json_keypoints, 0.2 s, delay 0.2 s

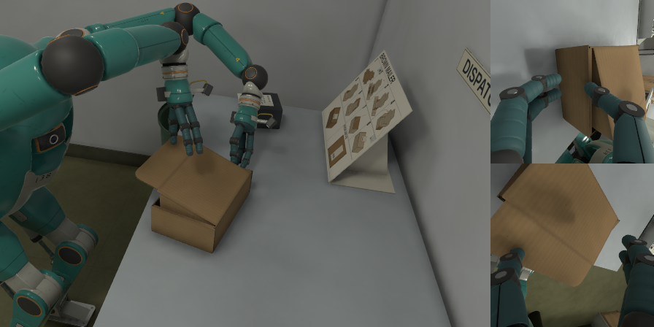R 478 17 974, 26 -31 -91, 58 -70 41, 126, tips 0 -76 145, 12 74 147, -12 74 147. L 589 139 872, 4 -69 -72, -22 -71 67, 31, tips 0 25 146, 12 -23 146, -12 -23 147. Base. Camera 746 -787 1537, -12 81 -58, 97 23 12
{"right": {"points": [446.8, 54.4, 1083.7, 435.5, 68.4, 944.4, 520.8, -34.3, 1003.7], "thumb": [0.0, -75.5, 145.2], "index": [11.5, 74.0, 146.5], "middle": [-11.5, 73.9, 146.6]}, "left": {"points": [584.1, 222.5, 958.1, 583.1, 121.2, 889.0, 594.1, 157.3, 854.7], "thumb": [0.0, 25.3, 146.2], "index": [11.5, -22.8, 146.4], "middle": [-11.5, -22.8, 146.8]}, "base": [0.0, 0.0, 0.000]}

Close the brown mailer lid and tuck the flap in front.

{"right": {"points": [431.3, 66.6, 1024.6, 427.8, 69.9, 884.2, 509.2, -28.0, 955.9], "thumb": [0.0, -76.9, 144.6], "index": [11.5, 74.2, 146.0], "middle": [-11.5, 73.6, 146.4]}, "left": {"points": [583.6, 219.5, 950.4, 583.9, 125.5, 873.7, 591.4, 151.0, 850.5], "thumb": [0.0, 16.5, 144.1], "index": [11.5, -22.9, 146.4], "middle": [-11.5, -23.5, 146.7]}, "base": [0.1, -0.2, 0.000]}
